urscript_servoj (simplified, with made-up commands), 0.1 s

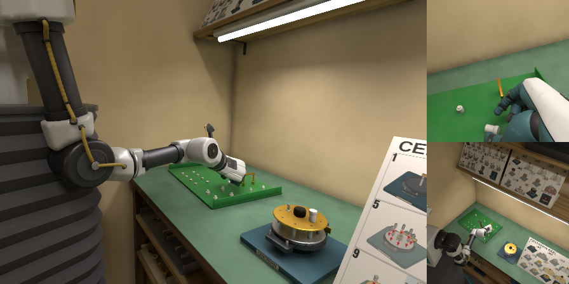R joints 5 0 85 -9 -35 70, 553 -228 45, 54 46 -71, 65 -76 0, 15, tips 15 25 124, 15 68 125, 6 43 74, -10 41 66, -21 39 60. Torso joints 426. Base. Camera -137 -663 323, 78 59 -19, 61 -79 4
servoj([0.0894, 0.0032, 1.4915, -0.1493, -0.6138, 1.2144])
rq_move(214)
set_thumb([0.015, 0.025, 0.124])
set_index([0.015, 0.068, 0.125])
set_middle([0.006, 0.043, 0.074])
set_ring([-0.010, 0.041, 0.066])
set_little([-0.021, 0.039, 0.060])
set_torso([0.426])
set_base([0.000, 0.000, 0.0000])

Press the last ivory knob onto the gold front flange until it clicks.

servoj([0.0974, 0.0056, 1.4653, -0.1444, -0.5976, 1.2026])
rq_move(213)
set_index([0.015, 0.068, 0.126])
set_middle([0.006, 0.044, 0.074])
set_base([0.000, 0.000, 0.0002])
